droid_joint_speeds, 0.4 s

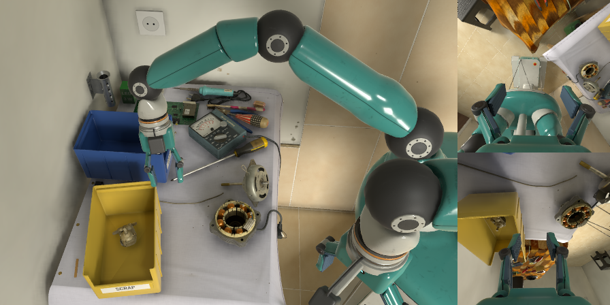R joints 47 37 70 4 67 74, 442 -543 170, 12 31 -94, -84 54 7, 48. L joints -42 35 76 -15 83 45, 436 -54 385, 0 0 -100, 0 -100 0, 96. Torso joints 524. Camera 729 33 973, -42 -51 -75, -77 64 -1

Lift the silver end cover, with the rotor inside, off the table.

[0.60, -0.23, 0.53, 0.50, 0.04, -0.36, 0.50, 0.00, 0.00, 0.00, 0.00, 0.00, 0.00, 0.00, 0.000]
